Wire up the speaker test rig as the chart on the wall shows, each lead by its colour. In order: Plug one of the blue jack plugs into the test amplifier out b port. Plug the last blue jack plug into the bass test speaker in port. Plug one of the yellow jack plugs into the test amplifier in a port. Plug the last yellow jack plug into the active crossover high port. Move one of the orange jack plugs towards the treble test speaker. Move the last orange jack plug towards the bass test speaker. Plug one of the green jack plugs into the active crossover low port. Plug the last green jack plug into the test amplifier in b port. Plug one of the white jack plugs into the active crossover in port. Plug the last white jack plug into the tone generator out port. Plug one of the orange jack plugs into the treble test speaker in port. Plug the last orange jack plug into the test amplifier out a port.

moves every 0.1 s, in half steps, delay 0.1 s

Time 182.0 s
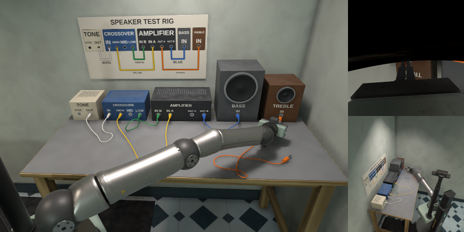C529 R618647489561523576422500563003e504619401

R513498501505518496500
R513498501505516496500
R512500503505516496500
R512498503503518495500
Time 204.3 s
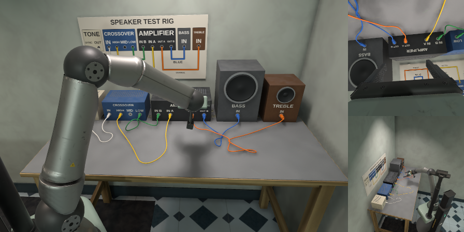C529 R515615479506550586400500507109e448541382

hold
hold
R501500503
hold
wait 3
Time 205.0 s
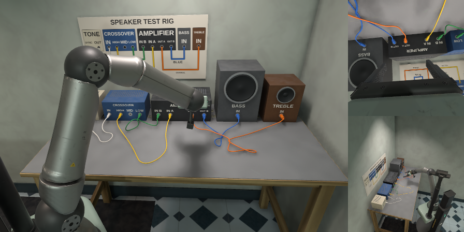C529 R515615479506550586400500507109e448541382

hold
hold
hold
hold
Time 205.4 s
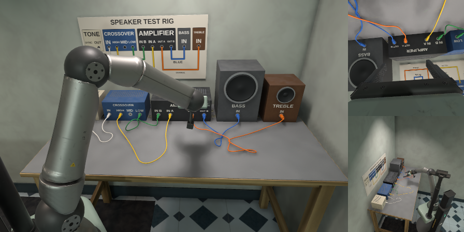C529 R515615479506550586400500507109e448541382

hold
hold
hold
hold
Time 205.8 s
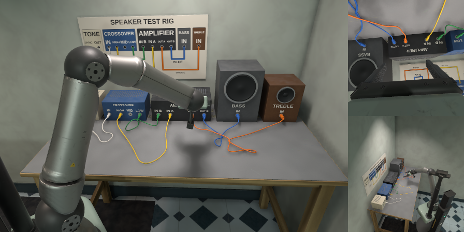C529 R515615479506550586400500507109e448541382

done
